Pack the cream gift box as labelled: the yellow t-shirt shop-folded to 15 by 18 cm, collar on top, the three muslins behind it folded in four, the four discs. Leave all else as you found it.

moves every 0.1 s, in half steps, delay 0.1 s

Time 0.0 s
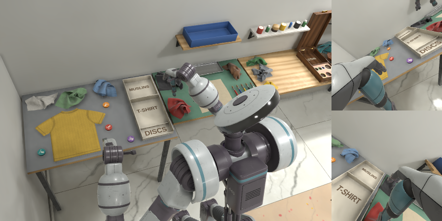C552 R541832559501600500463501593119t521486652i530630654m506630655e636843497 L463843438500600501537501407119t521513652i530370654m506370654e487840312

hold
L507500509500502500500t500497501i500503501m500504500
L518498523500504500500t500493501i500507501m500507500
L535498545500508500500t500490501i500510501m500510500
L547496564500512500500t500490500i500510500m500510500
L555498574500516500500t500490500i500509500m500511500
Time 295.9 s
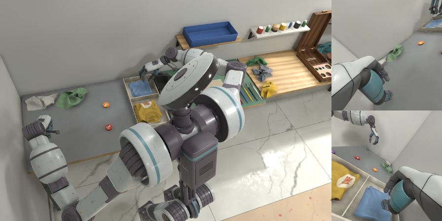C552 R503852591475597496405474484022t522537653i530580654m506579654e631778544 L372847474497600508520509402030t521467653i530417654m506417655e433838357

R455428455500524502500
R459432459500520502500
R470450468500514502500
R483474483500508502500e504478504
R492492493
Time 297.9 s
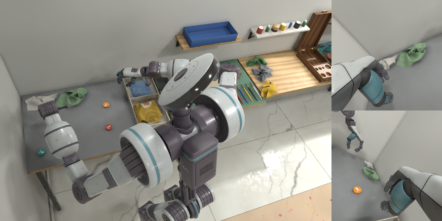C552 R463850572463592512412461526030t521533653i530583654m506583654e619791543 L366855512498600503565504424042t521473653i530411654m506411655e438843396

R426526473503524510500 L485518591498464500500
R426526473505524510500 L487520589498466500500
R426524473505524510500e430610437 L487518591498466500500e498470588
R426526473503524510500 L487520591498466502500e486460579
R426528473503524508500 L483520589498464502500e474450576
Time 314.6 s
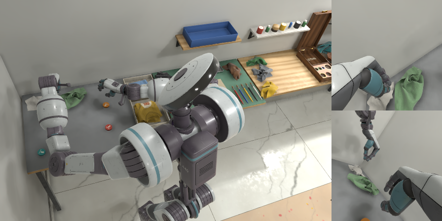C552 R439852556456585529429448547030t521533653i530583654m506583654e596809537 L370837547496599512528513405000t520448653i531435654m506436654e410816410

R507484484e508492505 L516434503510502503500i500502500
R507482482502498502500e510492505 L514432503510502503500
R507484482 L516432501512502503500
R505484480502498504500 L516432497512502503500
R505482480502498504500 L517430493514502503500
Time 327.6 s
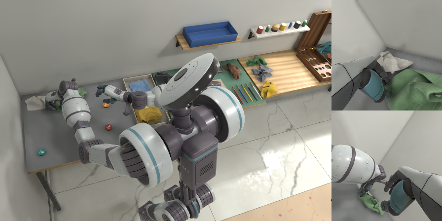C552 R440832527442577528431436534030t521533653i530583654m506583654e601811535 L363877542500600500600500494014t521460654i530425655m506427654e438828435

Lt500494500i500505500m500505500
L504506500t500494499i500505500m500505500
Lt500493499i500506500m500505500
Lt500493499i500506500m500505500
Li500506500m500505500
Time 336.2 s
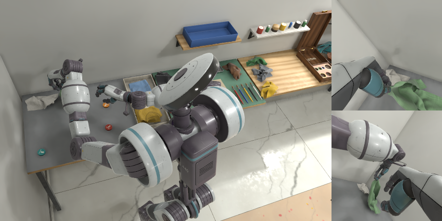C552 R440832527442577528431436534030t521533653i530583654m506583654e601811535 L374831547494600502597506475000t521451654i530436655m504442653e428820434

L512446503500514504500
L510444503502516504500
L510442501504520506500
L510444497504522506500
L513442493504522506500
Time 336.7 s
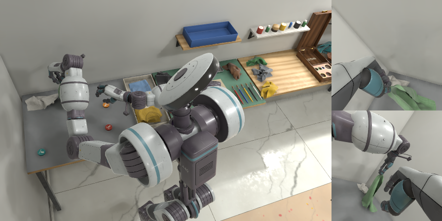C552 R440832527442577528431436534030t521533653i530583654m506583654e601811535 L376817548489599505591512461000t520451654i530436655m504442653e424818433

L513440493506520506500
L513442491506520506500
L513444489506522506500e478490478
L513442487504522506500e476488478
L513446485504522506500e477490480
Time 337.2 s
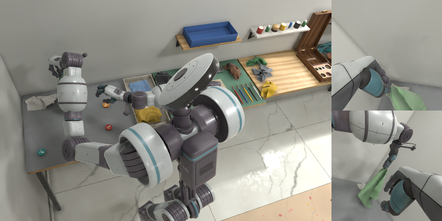C552 R440832527442577528431436534030t521533653i530583654m506583654e601811535 L380800545484598512581520444000t520451654i530436655m504442653e419816428

L513450485504522506500e481494481
L515454487506522506500e484494479
L515454485506520506500
L515460483506520504500
L515464481506522504500
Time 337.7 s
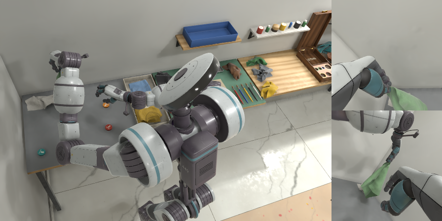C552 R440832527442577528431436534030t521533653i530583654m506583654e601811535 L383788542481596519568527432000t520451654i530436655m504442653e415815423

L516464479508524503500
L516464477508522503500
L518466475508522503500
L518468473508522505500
L518470471508522505500
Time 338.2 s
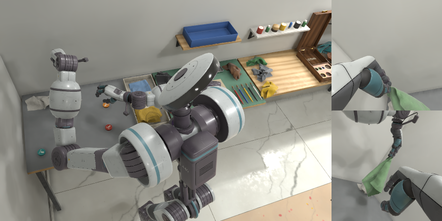C552 R440832527442577528431436534030t521533653i530583654m506583654e601811535 L387780537481594528554533423000t520451653i530436655m504442653e412815416

L520472469508522505500
L520472467508522505500
L520476469508522503500
L516482473506518502500
L511490481504514502500
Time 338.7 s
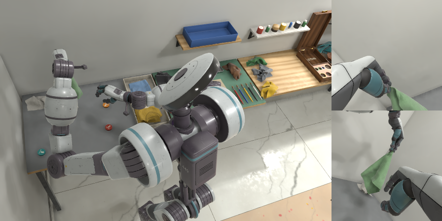C552 R440832527442577528431436534030t521533653i530583654m506583654e601811535 L393773529484591538536541416000t520451653i530436655m504442653e409816407

L507494488502508500500
hold
hold
hold
hold
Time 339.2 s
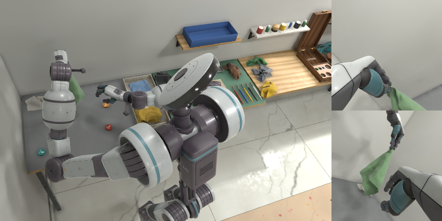C552 R440832527442577528431436534030t521533653i530583654m506583654e601811535 L394772528485591539533542416000t520451653i530436655m504442653e409816405

hold
hold
hold
hold
hold
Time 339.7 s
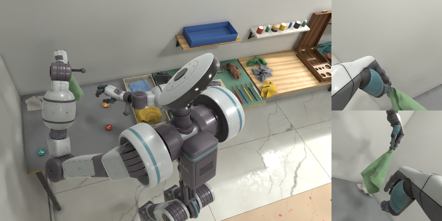C552 R440832527442577528431436534030t521533653i530583654m506583654e601811535 L394772528485591539533542416000t520451653i530436655m504442653e409816405

hold
hold
hold
hold
hold
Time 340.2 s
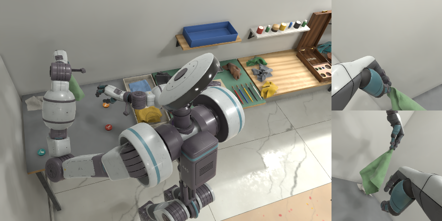C552 R440832527442577528431436534030t521533653i530583654m506583654e601811535 L394772528485591539533542416000t520451653i530436655m504442653e409816405

hold
hold
hold
hold
hold
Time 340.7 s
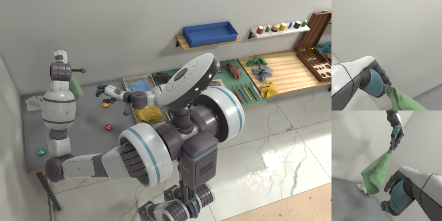C552 R440832527442577528431436534030t521533653i530583654m506583654e601811535 L394772528485591539533542416000t520451653i530436655m504442653e409816405

hold
hold
hold
hold
hold
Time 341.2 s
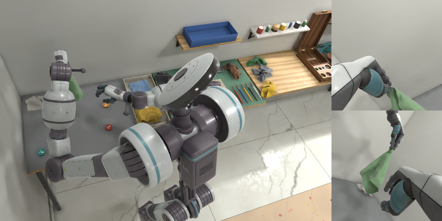C552 R440832527442577528431436534030t521533653i530583654m506583654e601811535 L394772528485591539533542416000t520451653i530436655m504442653e409816405

hold
hold
hold
hold
hold
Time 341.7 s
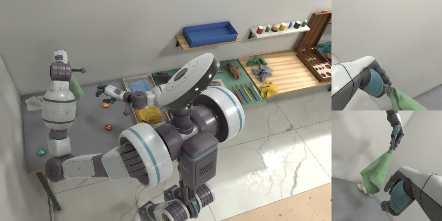C552 R440832527442577528431436534030t521533653i530583654m506583654e601811535 L394772528485591539533542416000t520451653i530436655m504442653e409816405

hold
hold
hold
hold
hold
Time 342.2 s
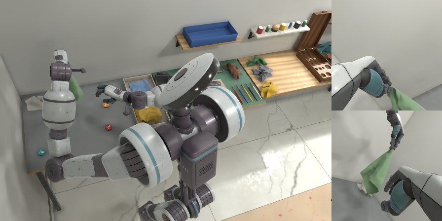C552 R440832527442577528431436534030t521533653i530583654m506583654e601811535 L394772528485591539533542416000t520451653i530436655m504442653e409816405

hold
hold
hold
hold
hold
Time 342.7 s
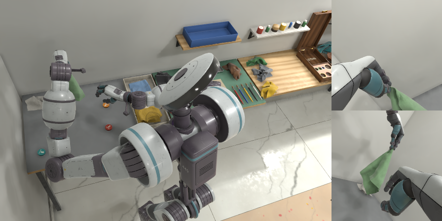C552 R440832527442577528431436534030t521533653i530583654m506583654e601811535 L394772528485591539533542416000t520451653i530436655m504442653e409816405

hold
hold
hold
hold
hold
hold
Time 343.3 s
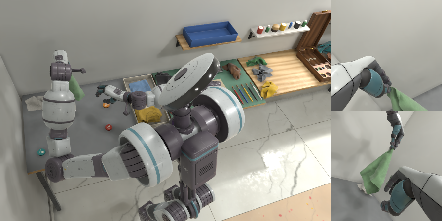C552 R440832527442577528431436534030t521533653i530583654m506583654e601811535 L394772528485591539533542416000t520451653i530436655m504442653e409816405

hold
hold
hold
hold
hold
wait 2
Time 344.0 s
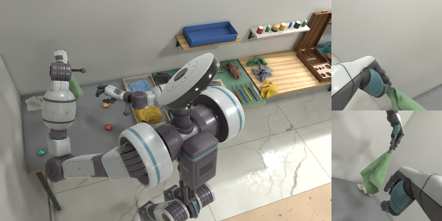C552 R440832527442577528431436534030t521533653i530583654m506583654e601811535 L394772528485591539533542416000t520451653i530436655m504442653e409816405

hold
hold
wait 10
R500494496502502504500 L502490502
R501486492505504508500 L504478502
R503478486511506515500 L508464503502500502500
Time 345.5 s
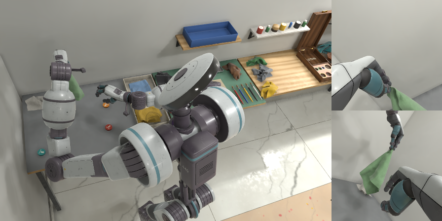C552 R440831527441575530433434534030t521533653i530583654m506583654e601813533 L394771528485591539533542416000t520451653i530436655m504442653e408815406

R503470484514508521500 L510456503
R503468482514510523500 L512450505
R501468484516510523500e499546458 L512450505502500500500
R499470486516510523500e497544460 L512452505
R499470484516510525500e493544457 L512454505502502500500
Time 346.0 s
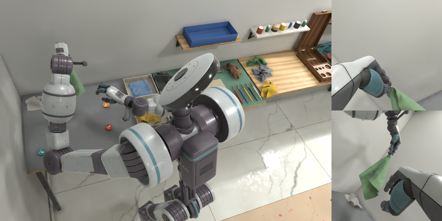C552 R440822523430556544451417528030t521533653i530583654m506583654e602824524 L397758529484590541533544416000t520451653i530436655m504442653e406810413

R499470486516510525500 L512454505
R499470486516510523500 L512454505502500502500
R497474488516510523500 L514458505
R495474490516510523500 L514458505504500502500
R495474492514510523500e478528470 L514460505
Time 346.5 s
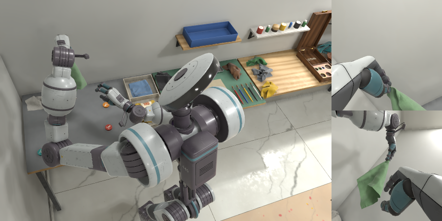C552 R439813520425535557471406519030t521533653i530584654m506583654e599833514 L400747530483589543532546417000t520451653i530436655m504442653e404803419

R493474491514510523500e476522476 L514462505
R493476491516510523500e474518478 L514462507502500500500
R492478493518510523500 L516462507
R492476495518510521500 L516466505502500500500
R490478495519510519500 L516466505
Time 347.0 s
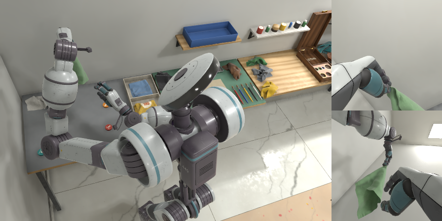C552 R438807519426514566489401509030t521533653i530583654m506583654e592838509 L404738532483588544532547418000t520451654i530436655m504442653e403798426

R490476495521510518500 L516466505
R490478495521510518500 L516466507502500500500
R490478497521510518500 L518468507
R488480497521510518500 L518470507
R488478497521510518500 L518468507
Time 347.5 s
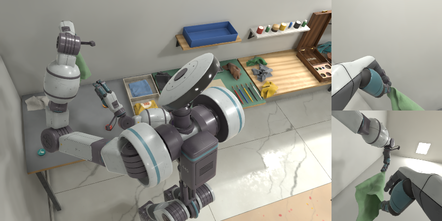C552 R435800518431490572505401491030t521533653i530583654m506583654e584839507 L408730533483588544532548418000t520451654i530436655m504442653e403792432

R488478499521510518500 L518470507502500502500
R486478499521510520500 L518470507
R486480499519510517500 L518474507
R486482499519510517500 L518474507502500500500
R486480501521510518500 L520474507
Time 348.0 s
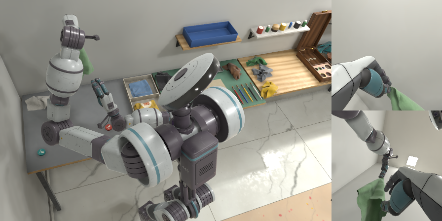C552 R433794518441467574519406473030t521533653i530584654m506583654e573838508 L412723535482587545532549419000t520451654i530436655m504442653e403787437

R484482501521510518500 L522474508
R484482503519510517500 L520476507
R488486503515508515500 L516482505502502500500
R490490503511506511500 L512486503
R494494502
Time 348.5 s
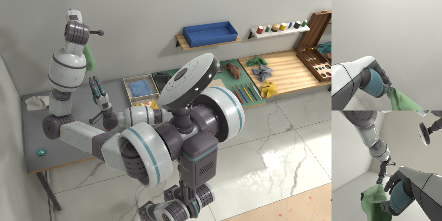C552 R430789518452448571529414457030t521533653i530583654m506583654e562835509 L416718537482587546531550419000t520451654i530436655m504442653e404783442

R498498500 L504498502
R502500500500500500500
hold
hold
hold
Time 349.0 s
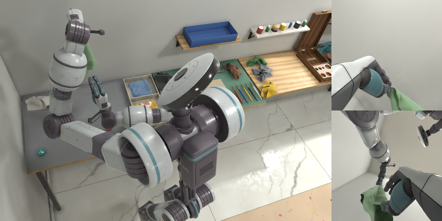C552 R430789518453447571529415456030t521533653i530583654m506583654e561835509 L417717537482587547531550419000t520451654i530436655m504442653e404782442

hold
hold
hold
hold
hold
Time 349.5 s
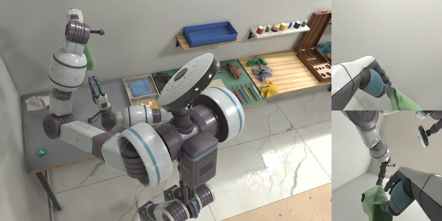C552 R430789518453447571529415456030t521533653i530583654m506583654e561835509 L417717537482587547531550419000t520451654i530436655m504442653e404782442

hold
hold
hold
hold
hold
hold
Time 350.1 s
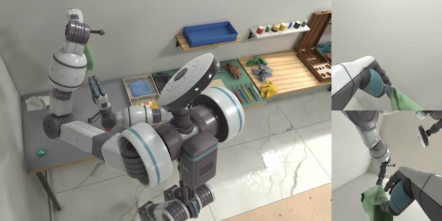C552 R430789518453447571529415456030t521533653i530583654m506583654e561835509 L417717537482587547531550419000t520451654i530436655m504442653e404782442

hold
hold
hold
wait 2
R496496502502502500500
R494494506506506502500
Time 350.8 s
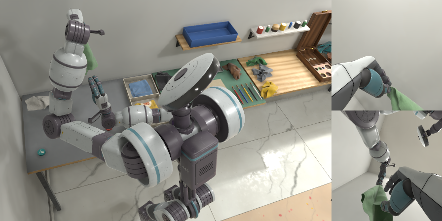C552 R430789518453447571529415456030t521533653i530583654m506583654e561835509 L417717537482587547531550419000t520451654i530436655m504442653e404782442

R489490511508510505500
R487488515510512505500
R485486515512512505500
R485486515512512507500
R487488517510512507500
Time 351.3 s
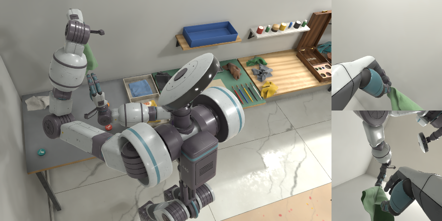C552 R427785522464438570528422445030t521533653i530583654m506583654e554832509 L417718537482587547531550419000t520451654i530436655m504442653e404782442

R487486519510512505500
R489488519508510505500
R488488521506506502500
R488486523502504502500
R490486525
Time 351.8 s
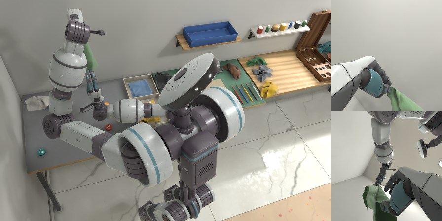C552 R424781527470433568527425439030t521533653i530583654m506583654e548829511 L417717537482587547531550419000t520451654i530436655m504442653e404782442

R490488523500500500500
R490488521
R493484514
R497480508
R500478502
